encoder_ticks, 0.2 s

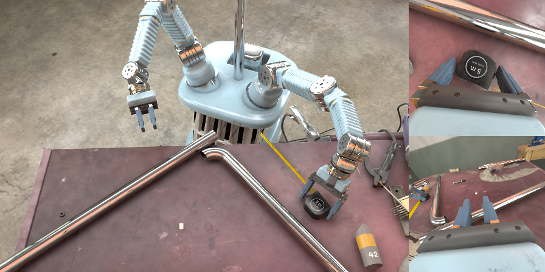R joints -42 17 -37 101 102 32 59, 643 -55 148, 76 64 -13, 65 -76 0, 28. L joints 48 42 59 39 143 -80 -40, 635 527 23, 51 -19 -84, -36 -93 0, 94. Torso joints 251. Camera 1308 509 1202, -53 -29 -80, -42 91 -5
1567,2238,1626,3201,3212,2415,2720,28,2599,2531,2718,2488,3672,1142,1596,94,251

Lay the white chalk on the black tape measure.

1567,2237,1626,3202,3212,2415,2720,28,2607,2513,2726,2479,3680,1118,1590,94,251
